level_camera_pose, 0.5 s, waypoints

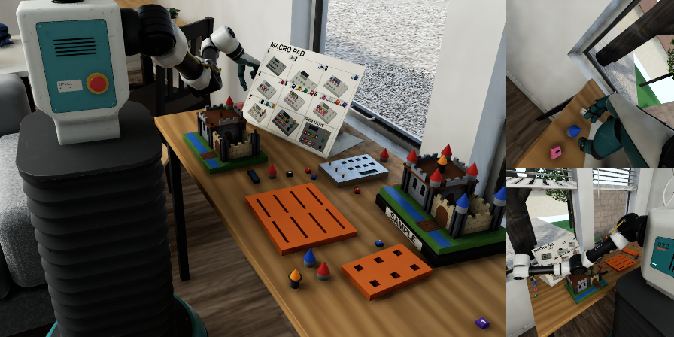R -5 651 1762, 9 98 -15, 84 1 54, 35, tips 15 22 124, 24 72 126, 6 72 125, -10 40 66, -22 39 59. Base. Camera 728, 0 50 87, 100 0 0
R499663691509598485584501554035t500500500i500500500m500500500r500500500l500500500 B500500500

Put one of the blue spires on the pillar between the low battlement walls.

R500678690510598485584500554035
